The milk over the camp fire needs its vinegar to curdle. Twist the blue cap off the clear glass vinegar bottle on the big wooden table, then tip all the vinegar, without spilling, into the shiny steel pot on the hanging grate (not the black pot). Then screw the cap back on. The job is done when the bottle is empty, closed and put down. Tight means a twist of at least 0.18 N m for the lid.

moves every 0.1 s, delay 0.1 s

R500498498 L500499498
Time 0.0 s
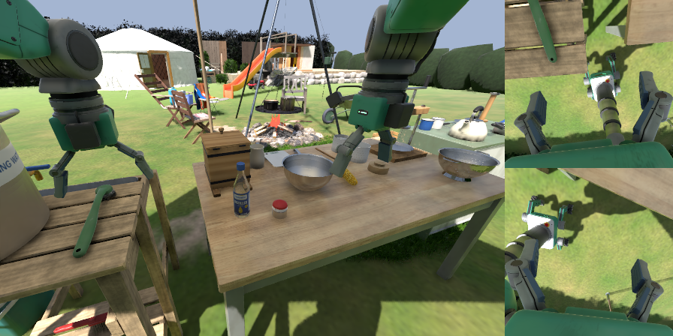C527 R553540338500600500589500546116e532456260 L434546330500600500589500546116e428471247 E473527

B502497499
B507490497
R500499500 B513480493
L503499503 B520470490
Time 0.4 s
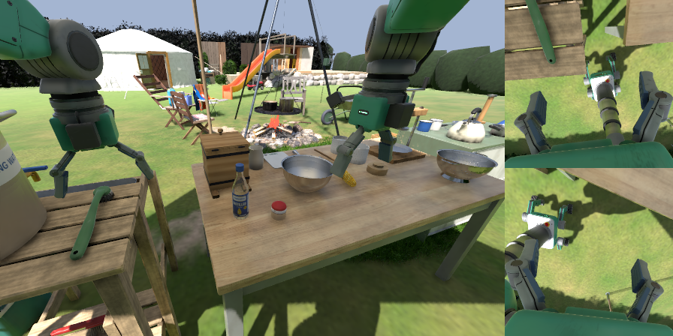C527 R553539338501600500589499546116e534456262 L434546330500600500589499546116e430472249 E473527

B526461487
B530453485
B533449483
B536447482
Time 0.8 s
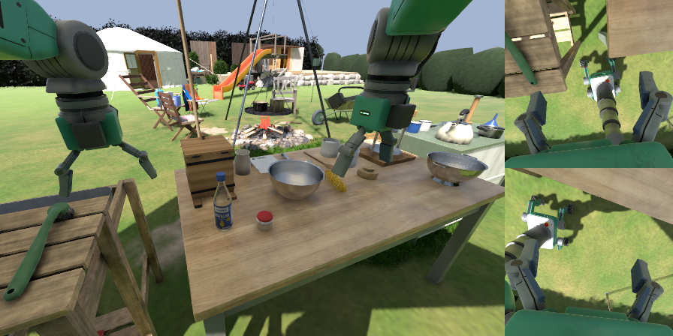C527 R554540338500600500589500546116e532456259 L435546331500600500589500546116e428472245 E473527

B536446481
B535447482
B533450483
B531455484
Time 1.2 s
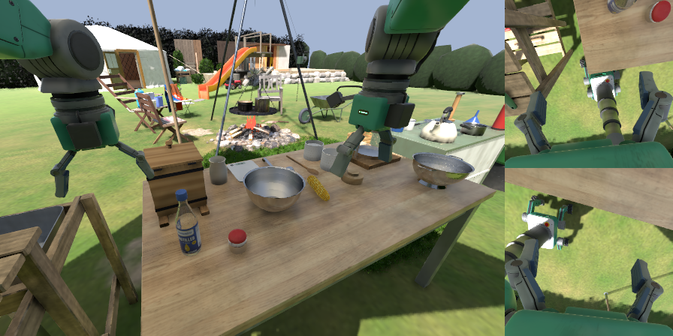C527 R553540337500600500589500546116e531456260 L434546330500600500589500546116e427471247 E473527

B526461486
B520469490
B514479493
B508489496
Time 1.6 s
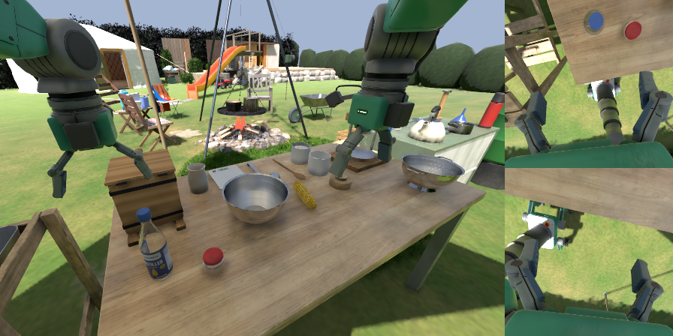C527 R552541337499600499589501546116e529456258 L433546329499600499589501546116e425471245 E473527

hold
hold
hold
hold
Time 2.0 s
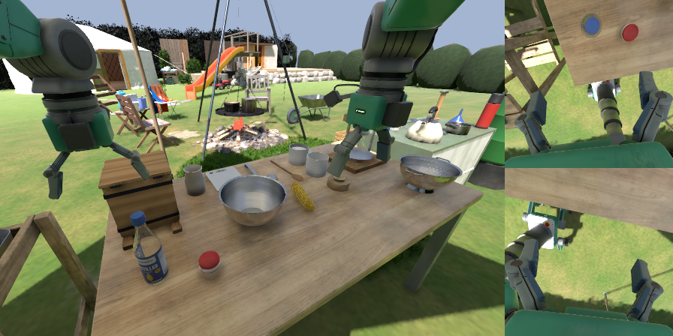C527 R552540337500600500589500546116e531457259 L433546329500600500589500546116e427471247 E473527

hold
hold
hold
hold
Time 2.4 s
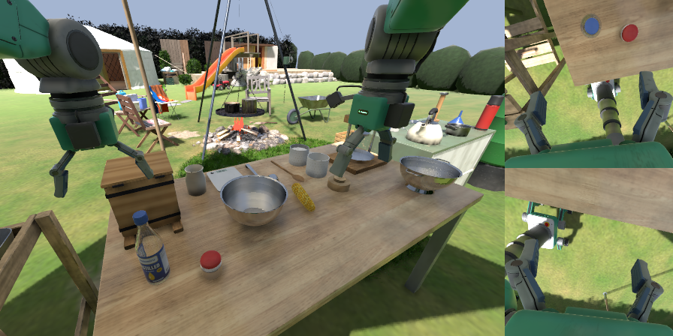C527 R553540338500600500589500546116e532456260 L434546330500600500589500546116e428471247 E473527

hold
hold
R499498498 E509500
E532500
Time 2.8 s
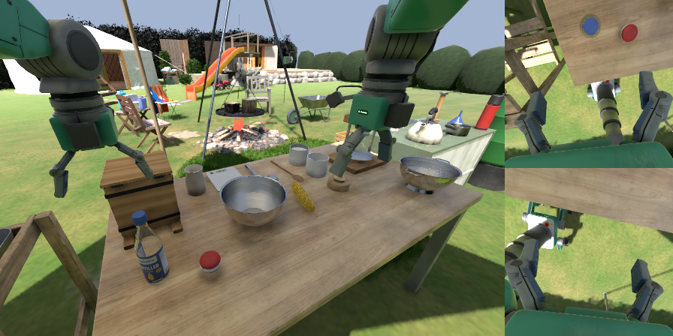C527 R555540337500600500590500544116e532456260 L436546331500600500590500544116e428471249 E474527

E563500
E587500
E593500
E576500
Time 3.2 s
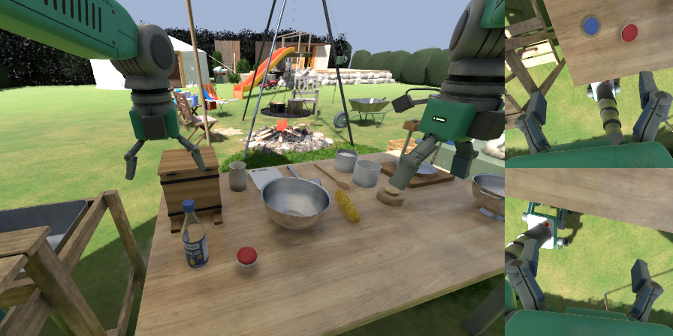C527 R589540312500600500599500511116e542456247 L475546347500600500599500511116e440471272 E494527

hold
hold
hold
hold
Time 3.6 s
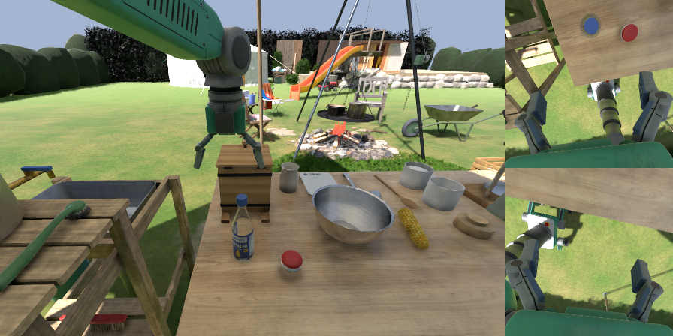C527 R598540301500600500600500500116e544456242 L488546349500600500600500500116e445471278 E500527

hold
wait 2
R496500504500503500500 L499502498501501498500
R493502511500506500500e502502509 L499505498503502496500
R488506520500511500500e507501512 L497511498506504494500
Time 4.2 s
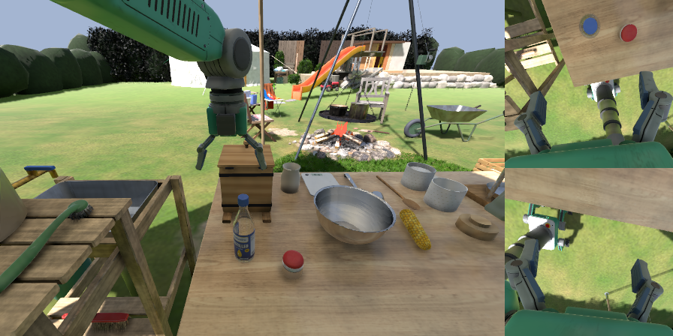C527 R597541304500600500600500496116e544457244 L489547349502600502600498499116e444471278 E500527

R483508528500516500500e509502516 L497516497508505492500
R478510536500521500500e509504522 L497521496510506490500
R475512540501523499500e510505525 L496525496512507488500
R472513541501524499500e509507526 L496526497513508488500
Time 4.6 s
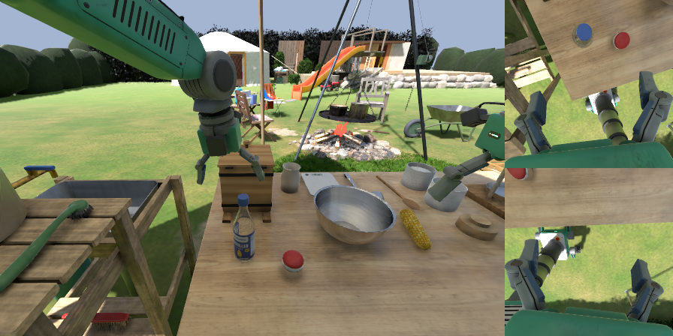C527 R589546319500600499595500467116e547458252 L488557348517597515598485488116e434468276 E500527

R469513539501525500500e508509526 L496526496514507489500
R467512537501525500500e507510525 L497525496514506489500
R466511534501525500500e505510524 L497524497514506490500
R463510532501525500500e502512524 L497524498515506491500
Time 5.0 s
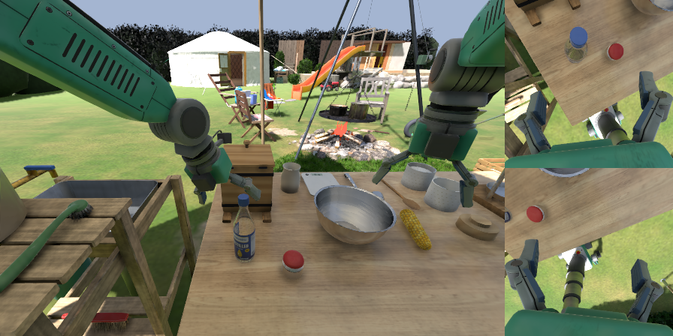C527 R573553337501600499573499432116e550462262 L487570347536587534592473472116e426468277 E500527

R464510529501523501500e504511522 L498522498514505492500
R478506517501515501500e520503514 L499513498509502495500
R493501505e536495506
Re544493502
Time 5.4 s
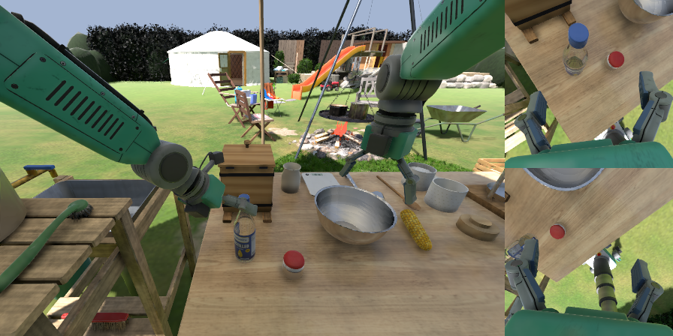C527 R565555343500600500560499420116e557463267 L486575346542581541589470467116e426470278 E500527

Re546496503
Re546500505
Re545504507
Re544508508 L500499499
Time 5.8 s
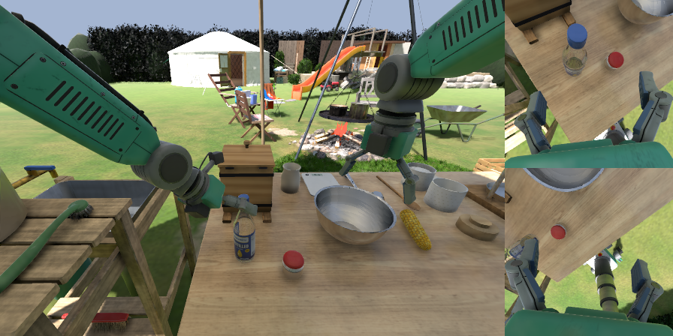C527 R565555343500600500560500420116e576462268 L486575346542581541590470467116e426470279 E500527

Re543511509
Re542514510
Re541518511
Re540522512
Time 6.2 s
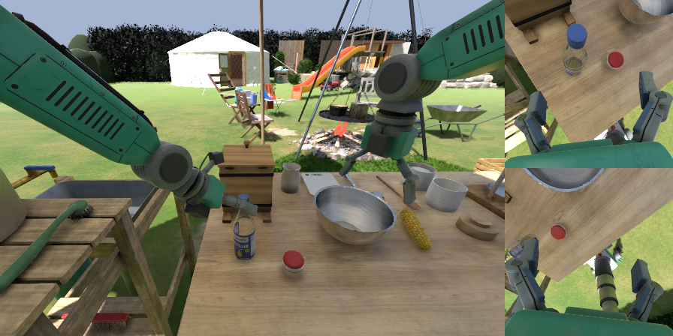C527 R565555343500600500560500420116e595467270 L486575346542581541590471467116e425470279 E500527

Re539525513
R495499501500502500460e529525516 L499501499501501500500
R479503511500511500460e498517523 L498510499507502497500
R463507521500520500460e467509529 L496519499512503495500
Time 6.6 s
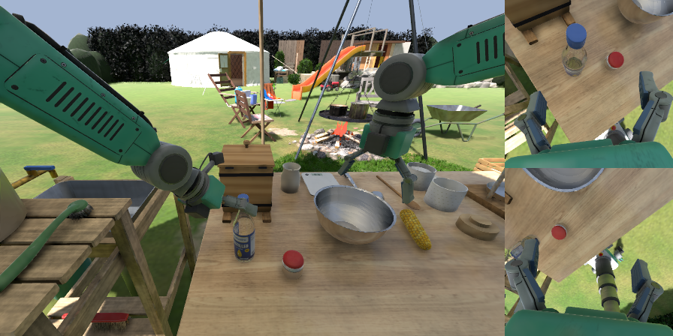C527 R560556347500600500550500414099e604476277 L486578346545577546588471463116e425471280 E500527

R452509524500524499460e453507529 L494523499515503495500
R450509522500524500477 L494523500516502495500
R451508519501523500500 L496522500516502496500
R452507517501523500500 L497522501517501497500
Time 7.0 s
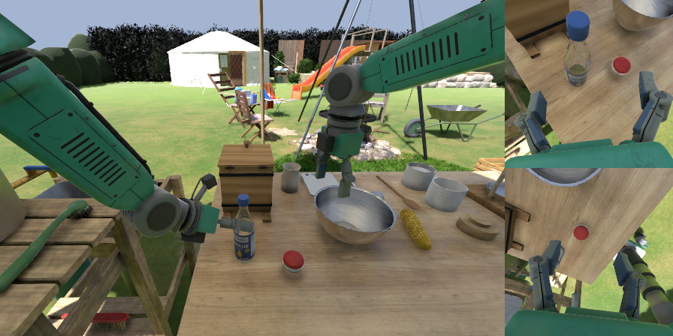C527 R539561356501600500517500401064e584478287 L485589347551562560585475453116e434476286 E500527

R450507515501523500500 L497523501518499498500
R450507513501523501500e455519516 L498524501518498499500
R449506510501522501500e457521514 L500523502518497501500e524539523
R449505508500521500500e456523512 L502522502518495502500e515542524
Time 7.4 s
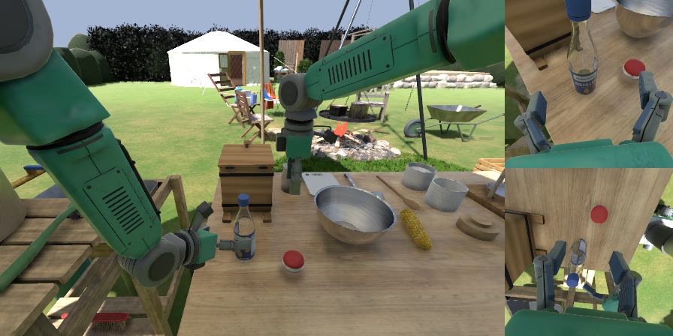C527 R518564362500600500483500401064e564485293 L484600348549544575586488451116e446490295 E500527

R449504507500520500500e458526512 L503520501516494502500e508542523
R451504506501519500500e461529510 L503517500513494502500e503538519
R459503504501516500500 L503511499510496502500e498529514
R468502502501513501500 L502506499507497501500e498519509
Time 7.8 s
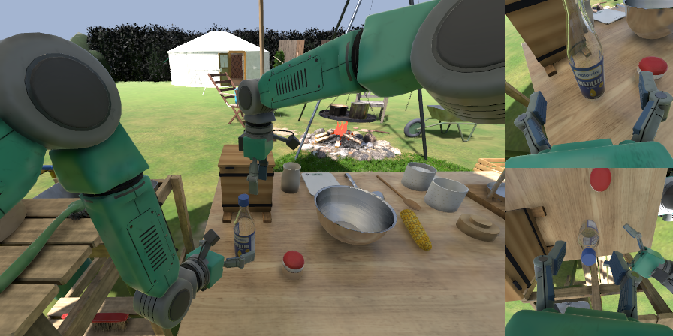C527 R498566365501600499458500409064e547495296 L486607348542531585590499456116e448505302 E500527

R480500501501508501500 Le494511506
R490500500500504500500 Le491506504
hold
R500499498
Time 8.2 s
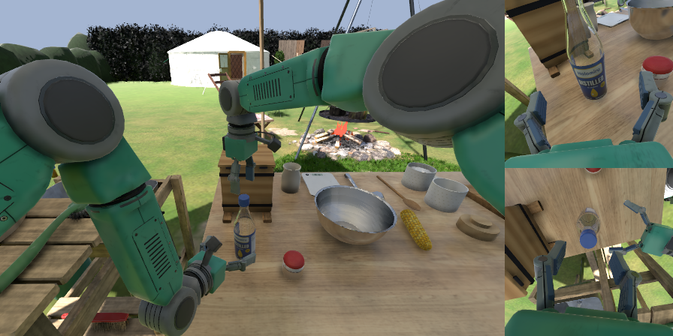C527 R494567366501600499453500412064e542499296 L486607348541529586590499457116e446508304 E500527

hold
hold
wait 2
R503498498 L501498499
R504498497 L502497498
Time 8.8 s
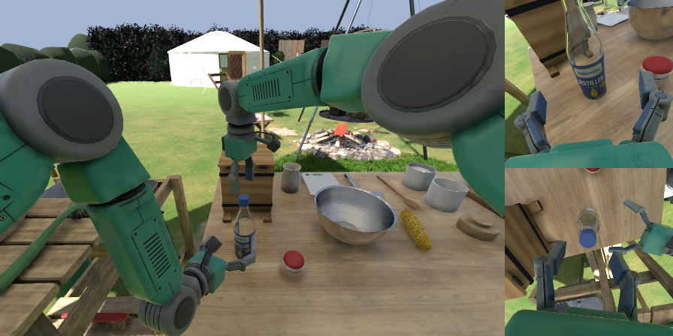C527 R494566366501600500453500412064e542499296 L486607348541530586590499457116e446508304 E500527

hold
R502498498
R501498499
hold
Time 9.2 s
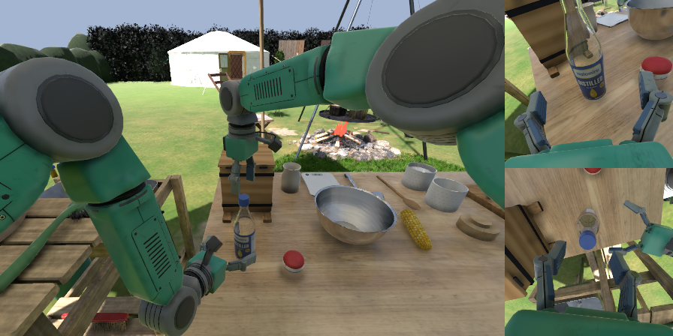C527 R495566365500600500453500412064e543498296 L486607348541530586590499457116e446508304 E500527

L501499500
R501500498 L502500502
R501503498 L504501506
R501507499 L507502512
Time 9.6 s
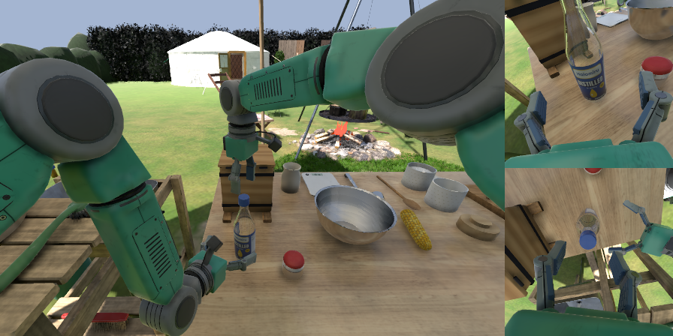C527 R495567365501600500453500412064e543499296 L487607349541529586590499457116e447508304 E500527

R501510499 L509504516
R501513499 L511506521500500501500
R501514499501501501500 L512506524e501513504
R501514499 L512506524e492516507
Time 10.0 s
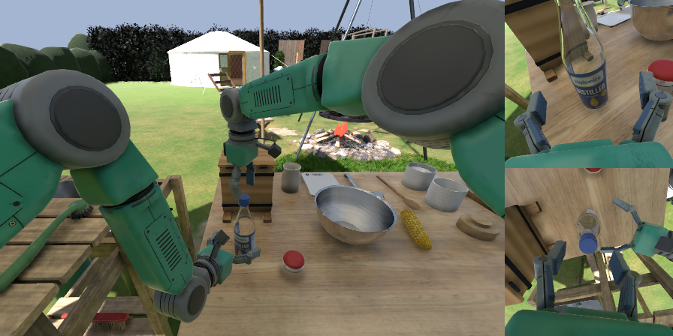C527 R494573366500600500452500412064e543500297 L491610358541530586590500457116e448512305 E500527

R501512499 L511506521e489518508
R500510499 L509504518e493516506
R500507499 L507502513501500500460
R501503499 L504501507501500500460
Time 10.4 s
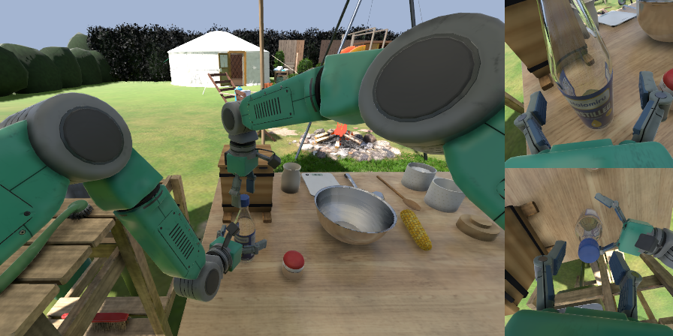C527 R494578366500600500452500412064e543502298 L495613367541529586590500457116e445518307 E500527

R501500499 L502500502500500500460
R501499498
L501498499500500500460
L501498499500500501460
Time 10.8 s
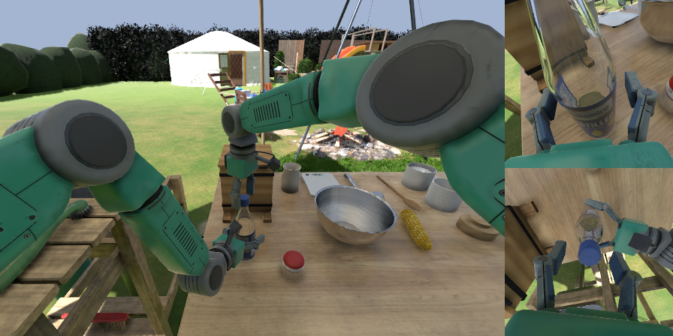C527 R494579366500600500452500412064e543502298 L495614368541529586590500457076e445518307 E500527

R501498499500500500460 L501498499500500501460
R501498499500500500460 L500498499500500500460
R501499498500500500460 L500498499500500500460
L501499499500500500490
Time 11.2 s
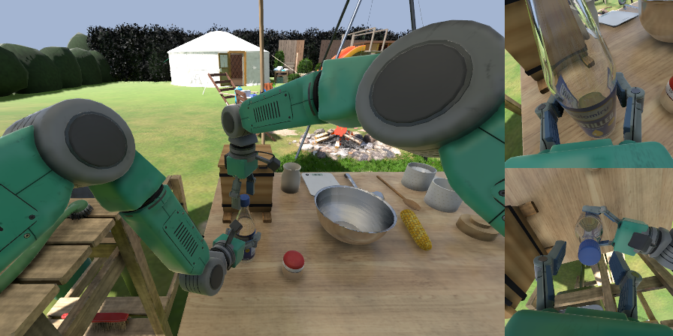C527 R494579366500600500452500412063e542502298 L495613368541530586590500457064e445518307 E500527

L501499499500500500490
R501498499500500500460 L501499499500500500490
R501498499500500500490
R501498499500500500490
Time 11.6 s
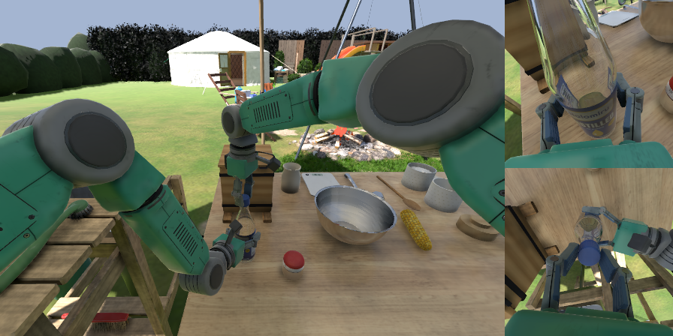C527 R494579366500600500452500412031e542503298 L495613368541530586590500457064e445518307 E500527

R501498498500500500490
hold
hold
hold
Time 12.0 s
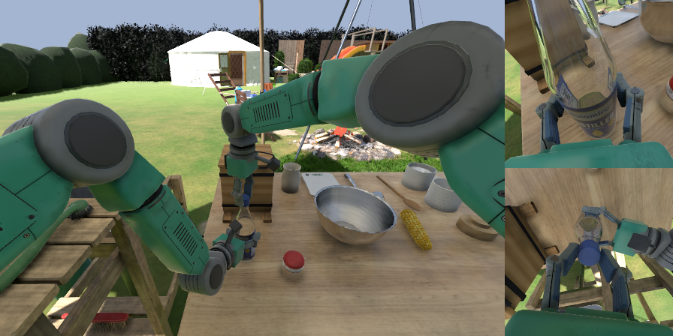C527 R494579366500600500452500412031e542503298 L495613368541530586590500457064e445518307 E500527

hold
hold
hold
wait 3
R501498498500493500500
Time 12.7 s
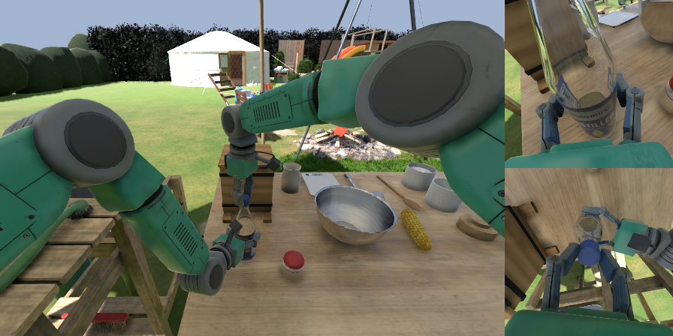C527 R494579366500600500452500412031e542503298 L495613368541530586590500457064e445518307 E500527

R501498498500485500500
R501498498500474500500
R501497498500465501500
R501497498500455501500
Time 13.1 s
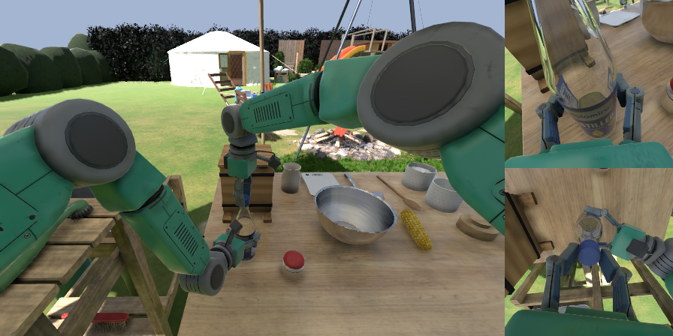C527 R494579366500600500478500403031e544503299 L495613368540530587591500458064e446518307 E500527

R501497499500448500500e508512508
R501497499500445500500
R501497499500444501500
R501497499500444501500
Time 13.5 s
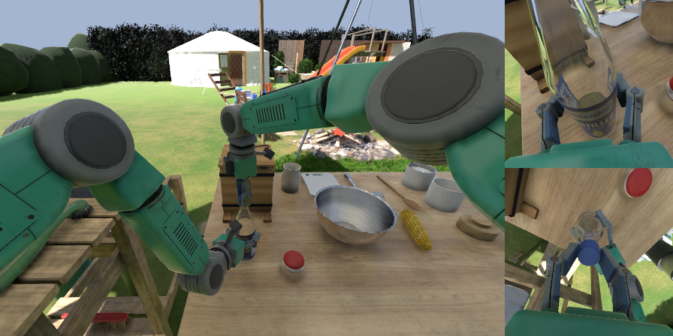C527 R494579366500600500552500414031e547505301 L495613368541530586590500457064e445518307 E500527

R501497498500445500500e506512507
R501497499500445500500
R501497499500445501500
R501497499500444501500
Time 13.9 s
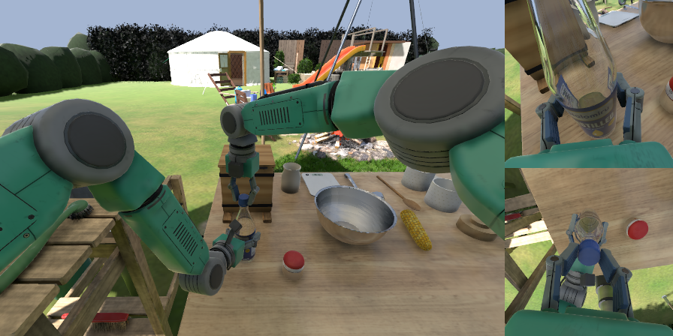C527 R494579366500600499599500490031e550508303 L495614368541530586590500457064e445518307 E500527

R500497498500444500500
R500497499500445500500e503513504
R500497498500445501500
R501497499500444501500 L501499498501500501500
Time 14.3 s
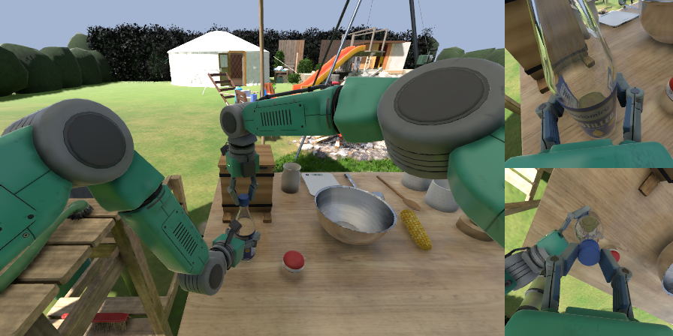C527 R494578366501600499581500558031e553511305 L495613368541530586590499457064e445518307 E500527

R500497498500444500500
R500497498500445500500e502511504
R500497498500445501500
R501497499500444501500
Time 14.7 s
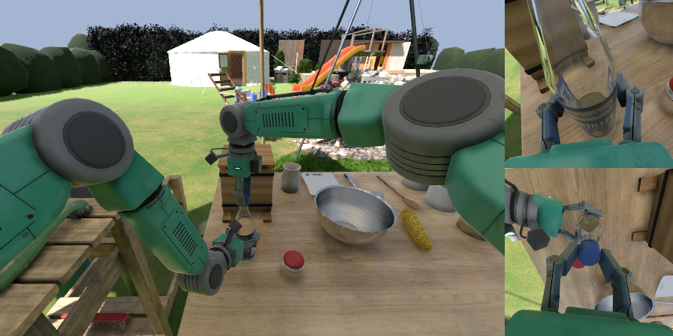C527 R494578366501600500512500599031e555513306 L495613368541529586590499457064e445518307 E500527

R500497498500444500500
R499497498500444500500e499511503
R500497498500445500500
R501497499500445501500
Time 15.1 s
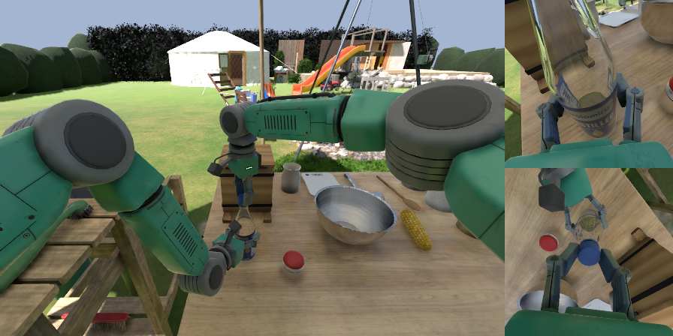C527 R494578366501600501428500569031e556516307 L495613368541529586590499457064e445518307 E500527

R500497498500446501500
R500497498500453500500e498509502
R500498498500464500500
R501497499500480500500
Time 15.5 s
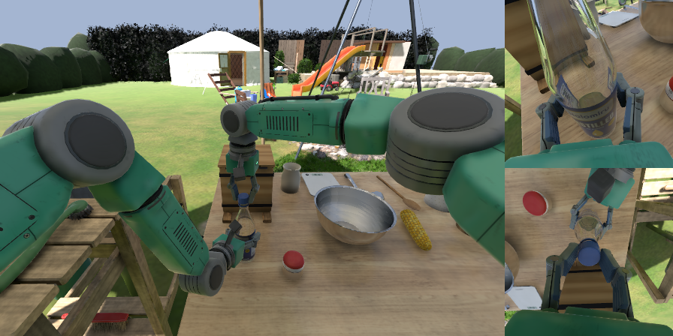C527 R494577366500600500401500513031e557517308 L495613368541529586590500457064e445518307 E500527

R501493498500493500500
R500490498
R500490498
R500492499
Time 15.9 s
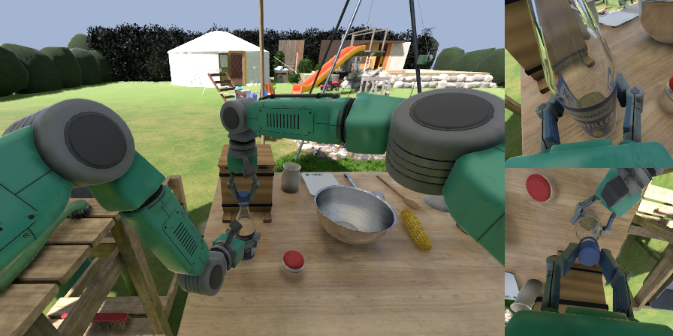C527 R494575366500600500400500501031e557516307 L495613368541529586590500457064e445518307 E500527

R501494499
hold
hold
R500499498
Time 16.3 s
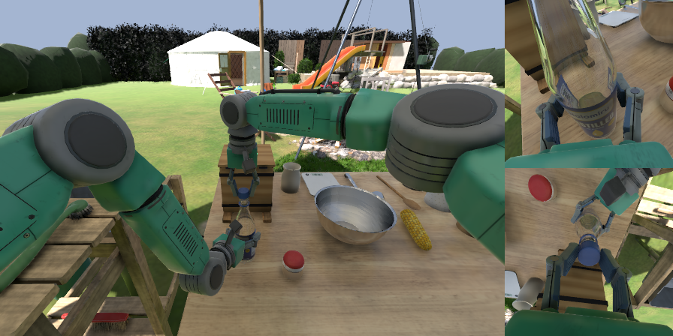C527 R494573366500600500400500501031e556515307 L495613368541529586590500457064e445518307 E500527

hold
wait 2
R501495498
R502490498500502500500
R505483495500507500500
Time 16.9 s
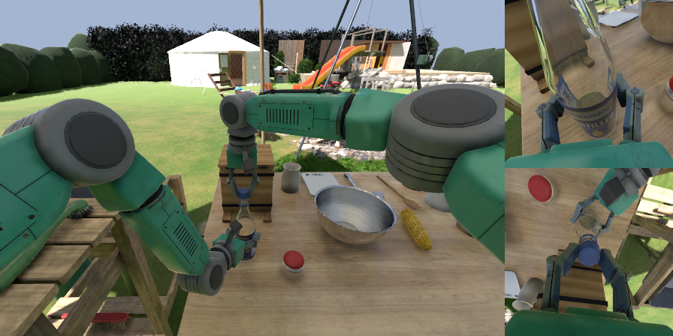C527 R494572366500600500400500502031e556514307 L495613368541529586590500457064e445518307 E500527

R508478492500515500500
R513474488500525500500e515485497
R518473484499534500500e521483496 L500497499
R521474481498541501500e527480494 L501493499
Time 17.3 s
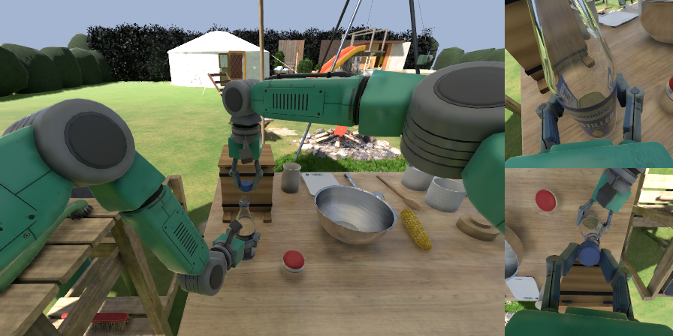C527 R498563362500600501404500530031e564506305 L495613368541529586590500457064e445518307 E500527

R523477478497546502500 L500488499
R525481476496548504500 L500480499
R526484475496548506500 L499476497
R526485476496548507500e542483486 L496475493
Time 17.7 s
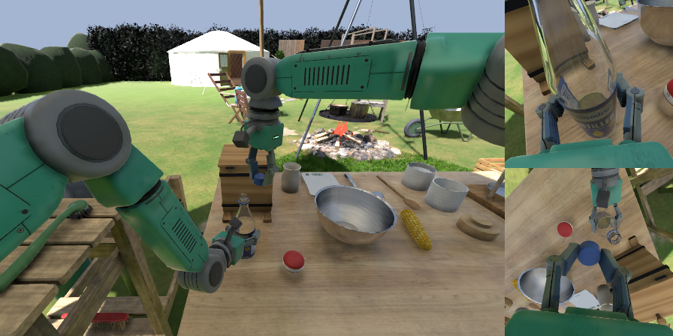C527 R508555353495600498444499583031e580495300 L495608367541529586590500457065e444512306 E500527

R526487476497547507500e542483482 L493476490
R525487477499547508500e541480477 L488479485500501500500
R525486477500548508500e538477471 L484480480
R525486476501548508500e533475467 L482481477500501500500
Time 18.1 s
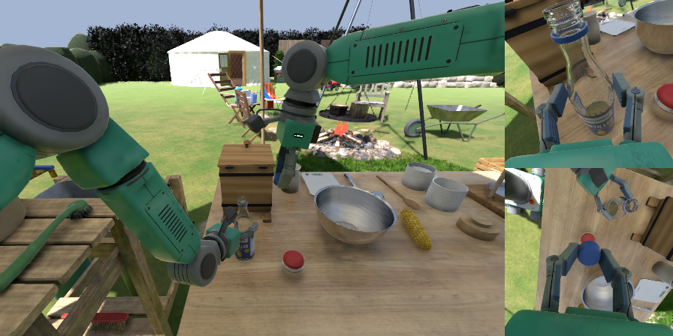C527 R519549343483598504512498599031e598485289 L491599362541530586590501457066e440502302 E500527

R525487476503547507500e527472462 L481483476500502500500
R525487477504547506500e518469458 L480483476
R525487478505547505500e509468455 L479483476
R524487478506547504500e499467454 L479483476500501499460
